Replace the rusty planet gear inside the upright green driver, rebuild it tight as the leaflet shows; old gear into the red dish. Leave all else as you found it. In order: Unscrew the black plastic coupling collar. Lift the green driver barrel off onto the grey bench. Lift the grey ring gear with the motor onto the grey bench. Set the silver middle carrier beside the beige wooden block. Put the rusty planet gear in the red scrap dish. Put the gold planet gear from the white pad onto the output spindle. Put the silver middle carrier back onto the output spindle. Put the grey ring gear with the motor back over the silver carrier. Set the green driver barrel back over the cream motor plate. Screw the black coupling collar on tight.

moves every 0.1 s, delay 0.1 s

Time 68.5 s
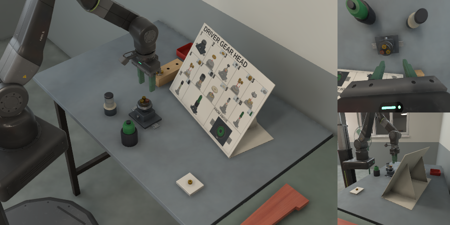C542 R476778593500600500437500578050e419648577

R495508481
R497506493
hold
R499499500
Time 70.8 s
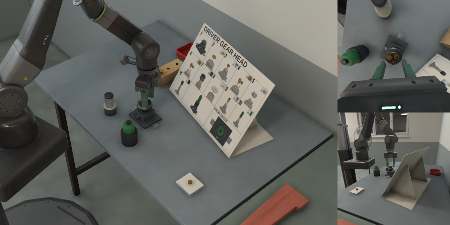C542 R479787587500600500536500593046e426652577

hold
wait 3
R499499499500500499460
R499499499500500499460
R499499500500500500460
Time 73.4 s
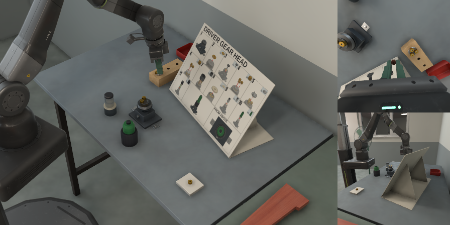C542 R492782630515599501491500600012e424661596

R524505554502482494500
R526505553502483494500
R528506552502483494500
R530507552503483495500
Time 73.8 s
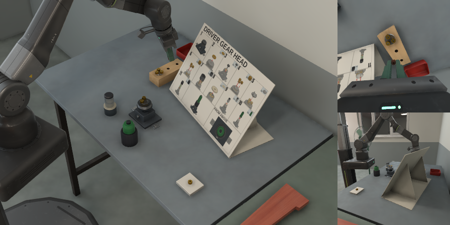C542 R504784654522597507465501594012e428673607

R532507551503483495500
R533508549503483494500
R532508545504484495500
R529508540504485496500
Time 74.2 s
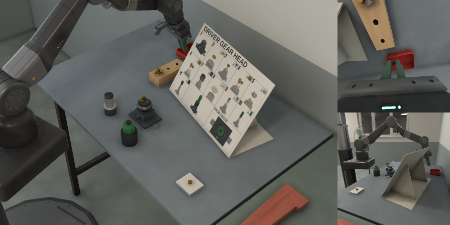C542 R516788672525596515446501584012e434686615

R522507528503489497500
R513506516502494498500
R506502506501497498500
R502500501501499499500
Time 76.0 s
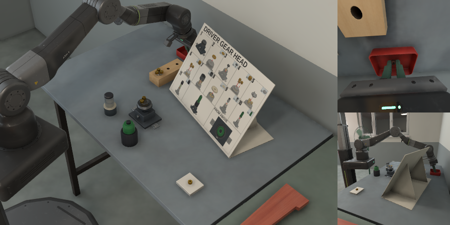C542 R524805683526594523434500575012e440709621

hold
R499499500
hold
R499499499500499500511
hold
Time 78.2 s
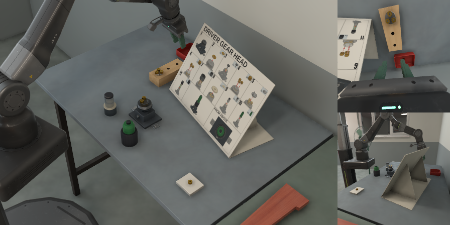C542 R507772651522596515444500583038e426666601

R480497443497504503500
R481499442498505503500
R483500441498505503500
R486502441498505503500
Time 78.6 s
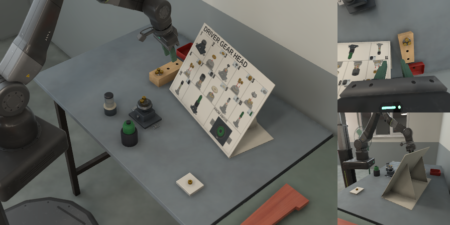C542 R499771629519597512450500586038e423657591

R489504442498505503500
R490505442498505502500
R492505441498505502500
R495506441498504503500
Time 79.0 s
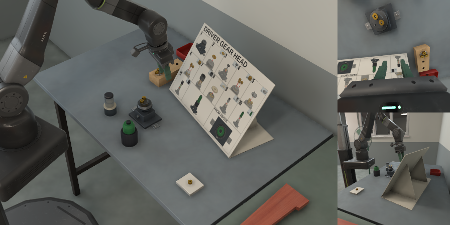C542 R494773604517598508456500590038e421651580

R498508441498504503500
R500509441498505503500
R502509442498505503500
R504510442498505503500
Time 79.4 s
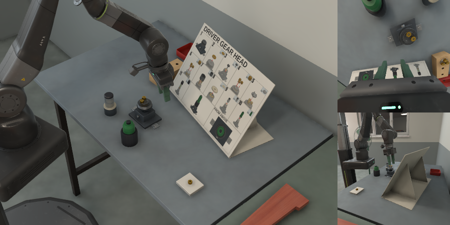C542 R494777576512599505463500593038e425649567

R506511442499505502500
R508511443499504502500
R511511444498504503500
R513512445498505503500
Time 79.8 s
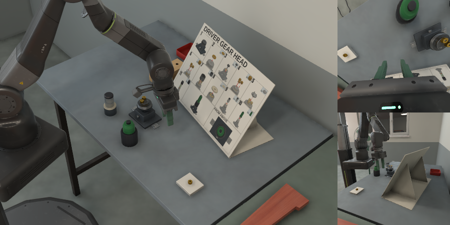C542 R497782551508600503469499595038e433653556

R514512445498505502500
R515512446498505502500
R518513447499505503500
R520514448499504503500
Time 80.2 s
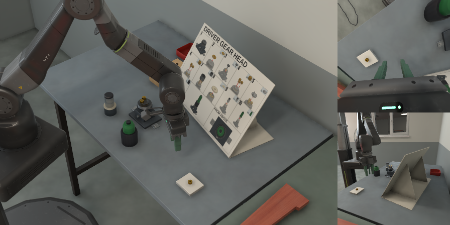C542 R504788527504600502476499597038e442660544

R520514451499504502500
R518513456499504502500
R514511469499503501500
R508508482499502501500
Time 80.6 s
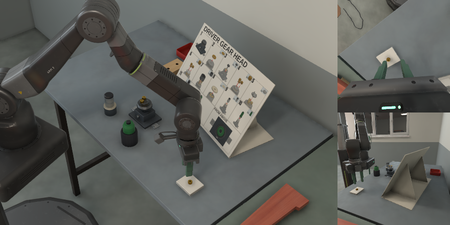C542 R511794508500600501482499598038e450669534

R503503492
hold
hold
hold
hold
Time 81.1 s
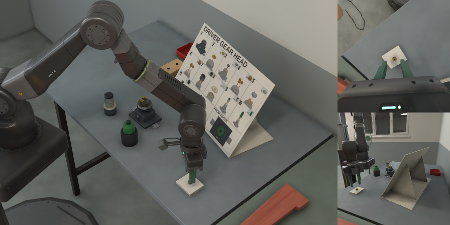C542 R512795506500600500482500598038e452671533

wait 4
R499499501
hold
hold
hold
R500504501
R501510502
R501515502
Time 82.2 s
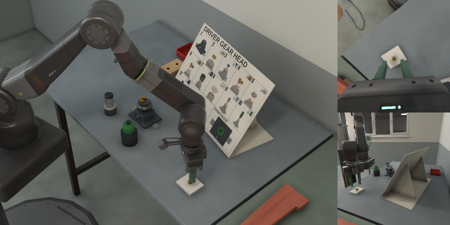C542 R512796507500600500482500598038e452671533

R501516501
R501514501
R500509501
R499504500
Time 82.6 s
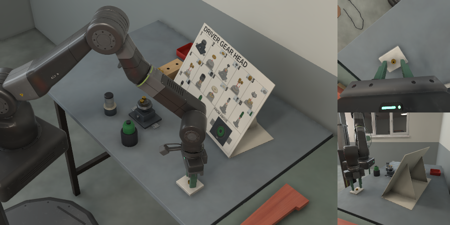C542 R513803507500600500482500598038e455676533

R499501500
hold
hold
hold
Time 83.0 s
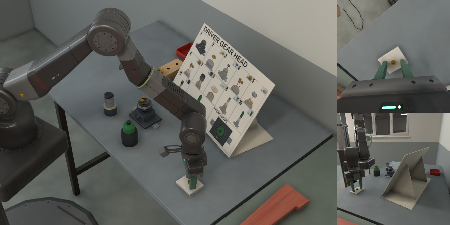C542 R513804507500600500482500598038e456676533

hold
hold
hold
R499499499
hold
R500499500500500500462
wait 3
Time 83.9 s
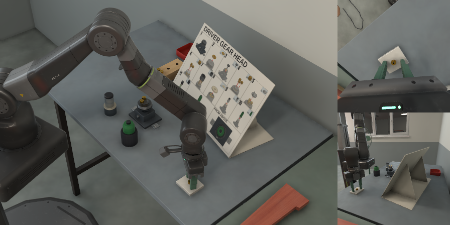C542 R514804507500600500482500598032e456677532

hold
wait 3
R499494500
R498487501
R496482506500502500500
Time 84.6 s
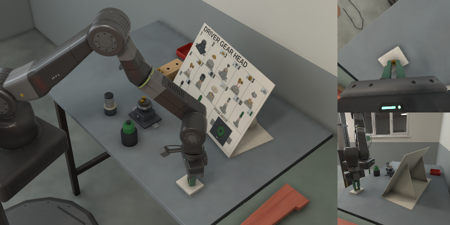C542 R514802507500600500482500598012e455675533

R492480514500504500500
R486478528500506500500
R480478541500508500500
R477480549500510500500
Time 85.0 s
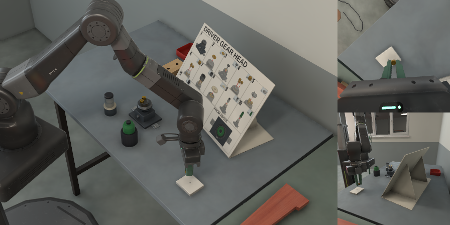C542 R511795513500600500488500599012e450669537

R476482551500510500500
R475484551501510500500
R475485551501510500500
R475486552501510500500
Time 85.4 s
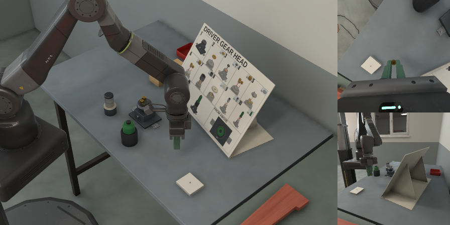C542 R500786538500600500505500600012e438657552

R475487553501510501500
R474489553500510501500
R474490552500510500500
R474491553501510500500
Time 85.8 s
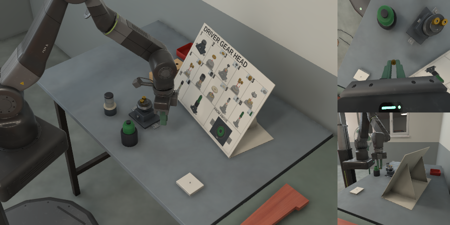C542 R490781561500600499520501598012e428651564

R475494552501510500500
R478498546501509500500
R482503538501507500500
R489507523501504500500
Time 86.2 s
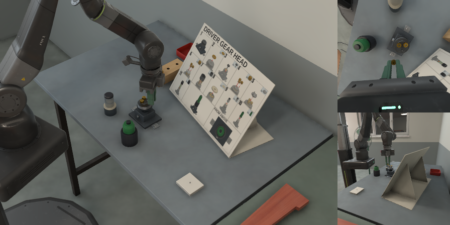C542 R480780582500600500534500594012e422649573

R495509509
R498506501500501501500
R499502500500501500500
hold
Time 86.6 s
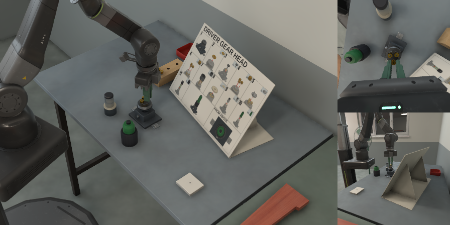C542 R479783587500600500536500593012e423650575

hold
hold
hold
hold
R499499499
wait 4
R499501500
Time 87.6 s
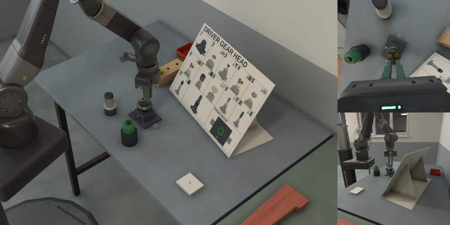C542 R479783587500600500537500593012e423650575

R499502500
R499504500
R499504500
R499505500
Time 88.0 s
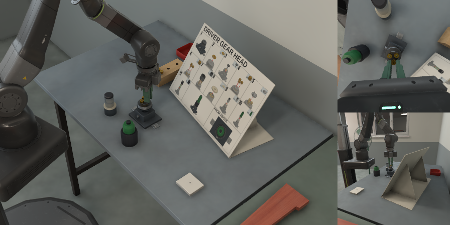C542 R479785587500600500537500593012e424651576

R499504499
R499503499
R499501500
R499501500
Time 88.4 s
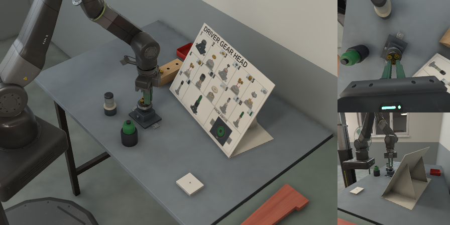C542 R479786587500600500537500593012e425652576

R499501500
hold
hold
R499499500
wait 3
R499499499500500500532
hold
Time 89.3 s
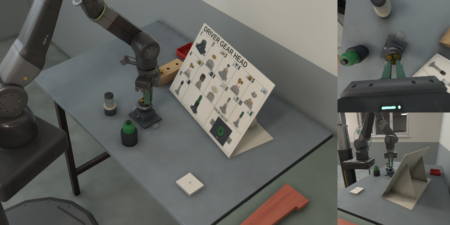C542 R479786587500600500536500593012e425652576

hold
hold
hold
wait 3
R499493500500499500508
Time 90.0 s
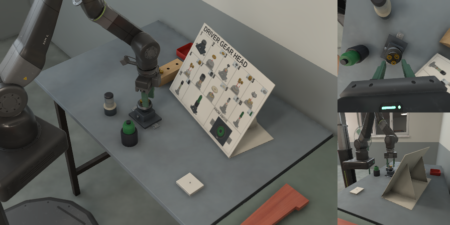C542 R479786587500600500537500593044e425652576

R499486502500497500500
R500480511500491500500
R502480523500484500500
R505487539500478500500
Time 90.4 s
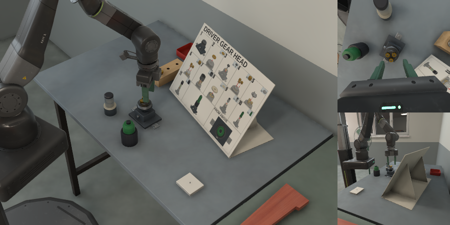C542 R480779592500600500524500597052e421650577

R507496552500474500500
R508504558500471500500
R508509558500471500500
R508512557500471500500
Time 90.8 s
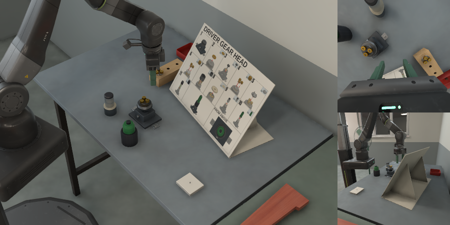C542 R484780615500600499482501598052e423656589

R507514556501471500500
R507516551501473500500
R506516543501477499500
R504513530501483499500
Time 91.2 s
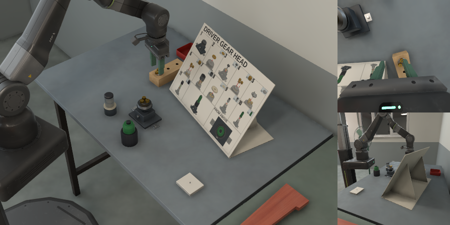C542 R487786635500600500449500586052e426665599

R502509517500489500500
R501505507
hold
R499499500501500499500
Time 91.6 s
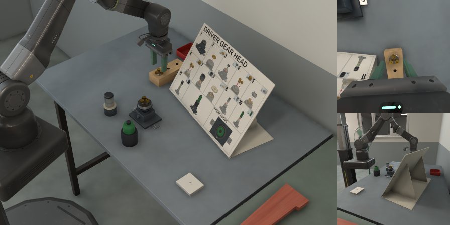C542 R489790642500600499437500578052e428671605

hold
hold
R499499499
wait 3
R499504499
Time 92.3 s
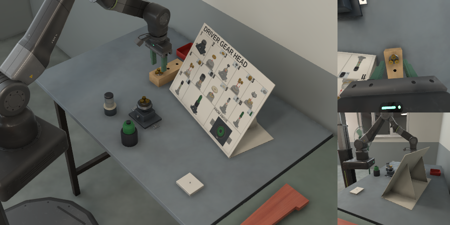C542 R488790642500600500437500578052e428670605

R499508499500501500500
R500512499
R500513500500501500500
R499511500
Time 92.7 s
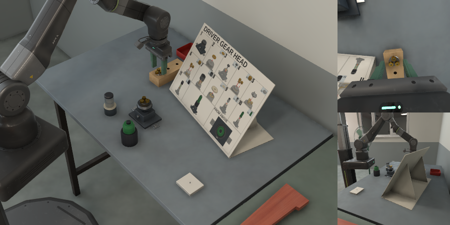C542 R489795642500600500438500579052e430673607

R499508500
hold
R499501499
hold
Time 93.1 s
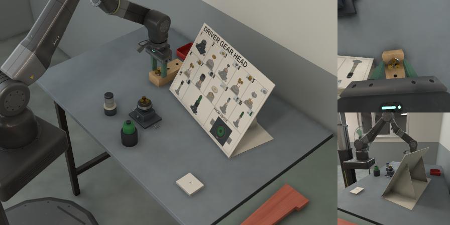C542 R488797642500600500438500579052e430674607

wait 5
R499499500
hold
R500499500500500500470
hold
hold
hold
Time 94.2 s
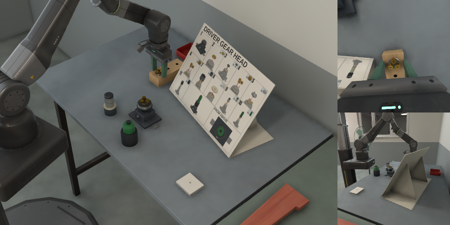C542 R489797642500600500438500579052e430675607

hold
hold
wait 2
R499494500
R499488499
